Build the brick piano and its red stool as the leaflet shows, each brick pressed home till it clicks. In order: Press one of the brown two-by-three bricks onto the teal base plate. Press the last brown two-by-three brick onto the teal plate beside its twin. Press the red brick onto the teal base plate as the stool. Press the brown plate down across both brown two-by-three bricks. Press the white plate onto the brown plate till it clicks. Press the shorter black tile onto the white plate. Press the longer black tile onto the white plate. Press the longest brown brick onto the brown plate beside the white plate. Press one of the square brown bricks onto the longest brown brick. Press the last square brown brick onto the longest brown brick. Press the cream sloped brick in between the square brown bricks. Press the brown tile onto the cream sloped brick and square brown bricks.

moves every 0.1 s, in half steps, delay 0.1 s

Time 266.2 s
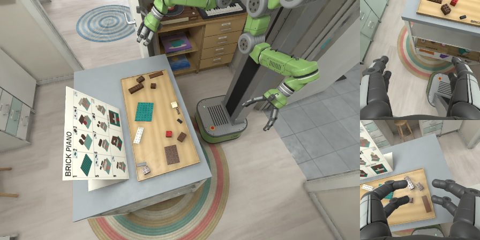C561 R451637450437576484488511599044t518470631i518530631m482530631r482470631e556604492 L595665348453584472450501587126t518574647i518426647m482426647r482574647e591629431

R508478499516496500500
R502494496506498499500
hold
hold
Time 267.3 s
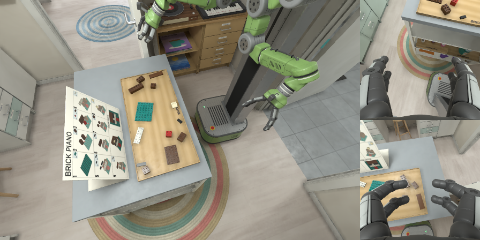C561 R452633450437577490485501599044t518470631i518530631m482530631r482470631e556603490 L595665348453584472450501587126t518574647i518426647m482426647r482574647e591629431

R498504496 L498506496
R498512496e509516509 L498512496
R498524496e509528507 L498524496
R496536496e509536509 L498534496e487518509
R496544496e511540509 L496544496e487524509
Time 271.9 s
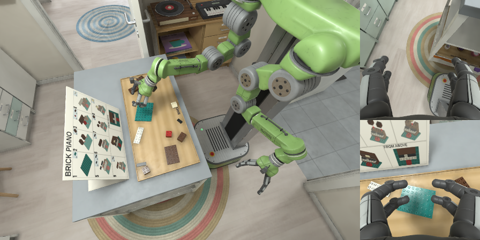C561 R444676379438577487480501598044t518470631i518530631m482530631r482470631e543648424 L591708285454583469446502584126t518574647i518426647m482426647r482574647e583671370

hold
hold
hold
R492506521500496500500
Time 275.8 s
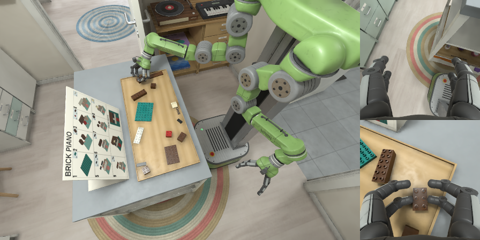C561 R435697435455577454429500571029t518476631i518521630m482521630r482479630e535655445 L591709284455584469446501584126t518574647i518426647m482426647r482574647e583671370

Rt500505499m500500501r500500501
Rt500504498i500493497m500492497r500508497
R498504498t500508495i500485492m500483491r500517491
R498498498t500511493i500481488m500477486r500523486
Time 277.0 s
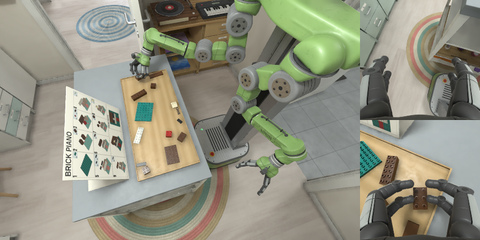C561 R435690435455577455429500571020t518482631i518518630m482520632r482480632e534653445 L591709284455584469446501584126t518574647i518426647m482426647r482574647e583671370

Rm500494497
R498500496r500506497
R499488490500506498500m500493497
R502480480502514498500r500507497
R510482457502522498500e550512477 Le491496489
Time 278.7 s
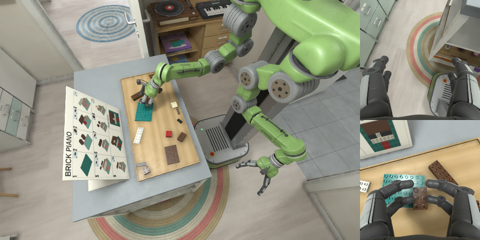C561 R451690387444583500500500600020t518482631i518518630m482520631r482479631e547655426 L591709284455584469446501584126t518574647i518426647m482426647r482574647e583670370

R504522479500508498500m500487493r500513493
R499516490
R498508496r500514493
Rm500486493
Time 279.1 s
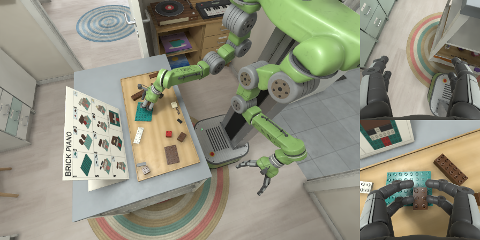C561 R452693385445584502503500600020t518482631i518518630m482520631r482479631e546656424 L591709284455584469446501584126t518574647i518426647m482426647r482574647e583670370

hold
Rr500515492
R496506500500498500500m500485492
R494510501r500516492
R496512500r500516491
R496512498m500484491
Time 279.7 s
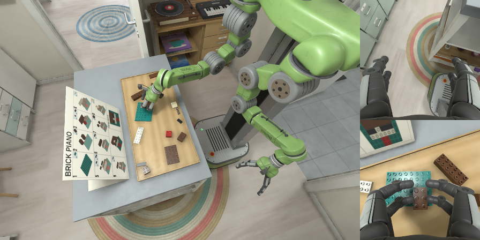C561 R452694385445583501502500600020t518482631i518518630m482520631r482479631e547656425 L591709284455584469446501584126t518574647i518426647m482426647r482574647e583670370

R496512498r500517491
R496510498m500483491
R498510498r500518490
R498512498m500483490
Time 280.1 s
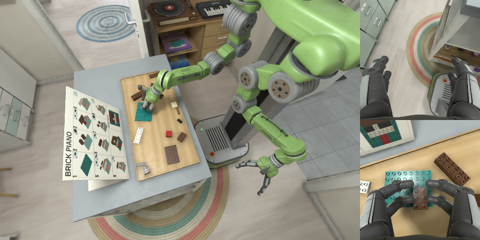C561 R452695385445583501503500600020t518482631i518518630m482520631r482479631e547657425 L591709284455584469446501584126t518574647i518426647m482426647r482574647e583670370

R496518498m500482490
R496524498r500519490
R498530498500500498500r500519490
R498532500m500481490
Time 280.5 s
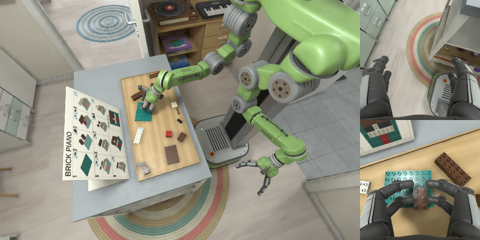C561 R452696385445583501503500600020t518482631i518518630m482521631r482480631e547657425 L591709284454584469446501584126t518574647i518426647m482426647r482574647e583670370

R496530500m500480490r500519490
R498532500r500520490
Rm500479490
Rm500478490
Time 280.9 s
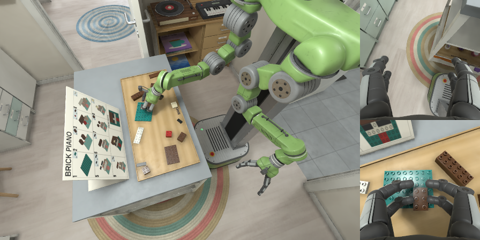C561 R452697385445583501503501600020t518482631i518518630m482521630r482480630e546657425 L591709284454584469446501584126t518574647i518426647m482426647r482574647e583670370

Rr500521490
Rm500477490
R498530500t500496500i500504500m500481491r500517491
R498520500t500490500i500510500m500487493r500511493
R498510500t500486502i500515502m500493497r500504497
R498506500t500487505i500515506m500498503r500500503
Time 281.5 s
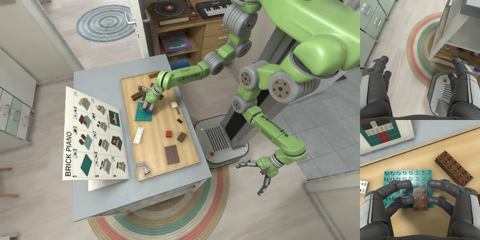C561 R452697385446584501503501600038t518472631i518526631m482521629r482479629e546657425 L591709284455584469446501584126t518574647i518426647m482426647r482574647e583670370

R498502498i500510506m500502506r500497506
Rm500505507r500494507
R498506498m500509506r500492506
R496500498m500510503r500490502
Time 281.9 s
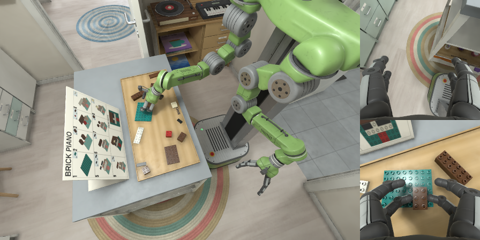C561 R452696385445584501503500600056t518464636i518536637m482525636r482473636e547657425 L591709284455584469446501584126t518574647i518426647m482426647r482574647e583670370

R496492498m500510500r500491500
R496482498m500508499r500493499
R498476498500498500500t500501499i500498498m500504497r500497498
R505480489500488500500
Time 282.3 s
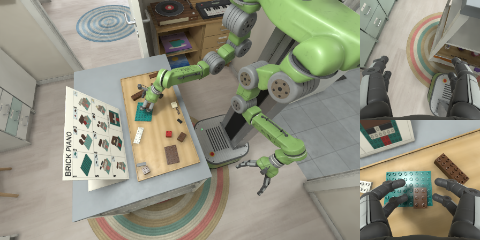C561 R452693385445584501502500600056t518465636i518536637m482535637r482465636e547656425 L591709284455584469446501584126t518574647i518426647m482426647r482574647e583670370

R512486481500478500500i500499498
R516492476500472502500
R519498472500466502500
R521500472500462500500
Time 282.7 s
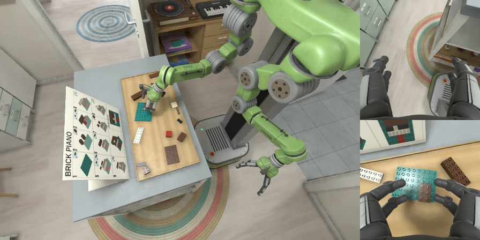C561 R456689380445583490481500598053t518465635i518535634m482535635r482465635e550656427 L591709284455584469446501584126t518574647i518426647m482426647r482574647e583670370

R521502472500462500500
R521504472498464500500
R521504472498464500500
R521504470498462502500
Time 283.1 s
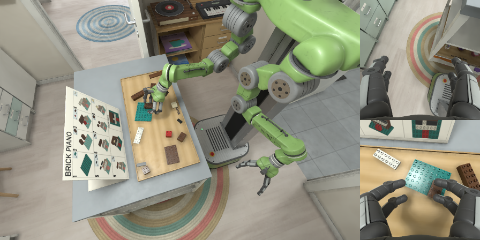C561 R462689373450582474455500589053t518465635i518535634m482535635r482465635e553657429 L591709284455584469446501584126t518574647i518426647m482426647r482574647e583670370

R523504469498462502500
R523504471500464500500
R523504473500464500500
R523504473498462500500
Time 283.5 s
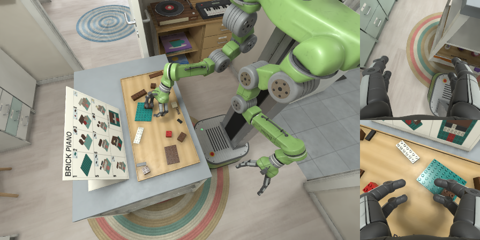C561 R468688367458582461431499573053t518465635i518535634m482535635r482465635e554657430 L591709284455584469446501584126t518574647i518426647m482426647r482574647e583670370

R523504473498462500500
R523504471498464500500
R523504471498464500500
R523504473498462498500
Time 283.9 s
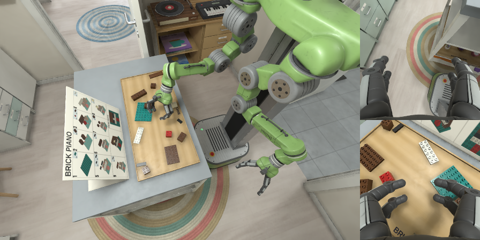C561 R474688361468581451416499554053t518465635i518535634m482535635r482465635e554657430 L591709284455584469446501584126t518574647i518426647m482426647r482574647e583670370

R523504473498462498500
R523504473498462500500
R523502473498464500500
R524504475500464498500
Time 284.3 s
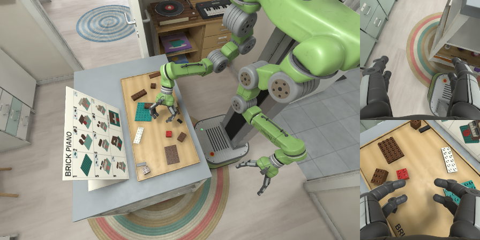C561 R481688355485580442403500524053t518465635i518535634m482535635r482465635e551657429 L591709284455584469446501584126t518574647i518426647m482426647r482574647e583670370

R524504475498462498500
R524504475498462500500
R524504475498464500500
R526504475498464498500
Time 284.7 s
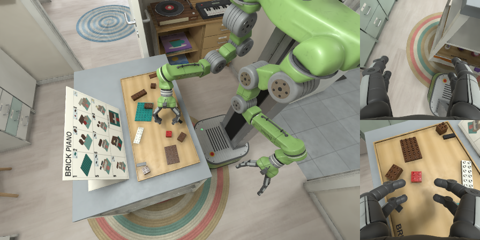C561 R488688349502579439400500496053t518465635i518535634m482535635r482465635e547656426 L591709284455584469446501584126t518574647i518426647m482426647r482574647e583670370

R524504475498462498500
R524502475498462498500
R524502475500464498500
R524504475500464500500
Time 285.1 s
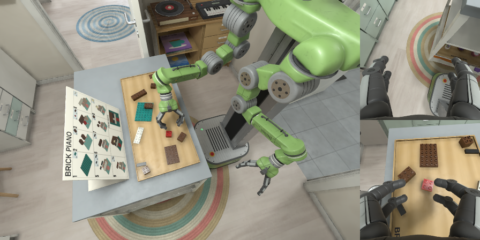C561 R495688344520579441405500468053t518465635i518535634m482535635r482465635e542653422 L591709284455584469446501584126t518574647i518426647m482426647r482574647e583670370

R522504476498464500500
R522504478498462498500
R524506477498462498500
R524506475498464498500
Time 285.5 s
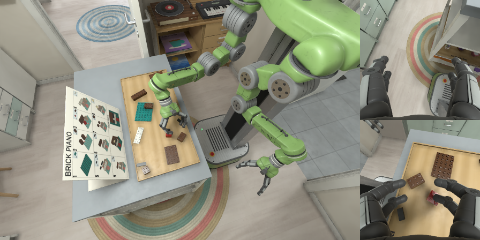C561 R501688339536578448418499443053t518465635i518535634m482535635r482465635e537651416 L591709284455584469446501584126t518574647i518426647m482426647r482574647e583670370

R522506476500464498500
R522506478500464498500
R520508480498466498500
R516510482498470498500
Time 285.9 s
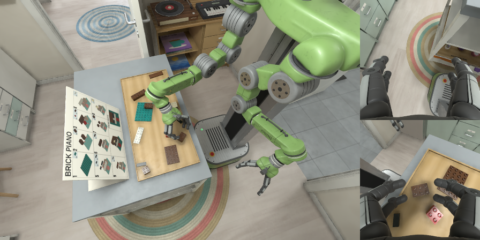C561 R507689335549577459436500423053t518465635i518535634m482535635r482465635e532647409 L591709284455584469446501584126t518574647i518426647m482426647r482574647e583670370

R512510485500476500500
R507516489500484500500
R503520494500492500500
R500516496
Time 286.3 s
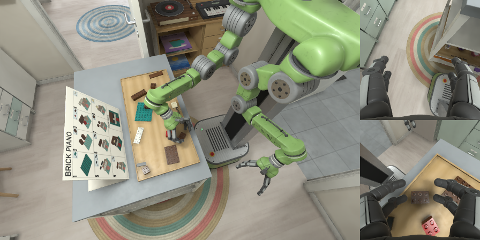C561 R510691333554577466447500415053t518465635i518535634m482535635r482465635e530646405 L591709284455584469446501584126t518574647i518426647m482426647r482574647e583670370

hold
hold
hold
R496514498500500498500
R498524498
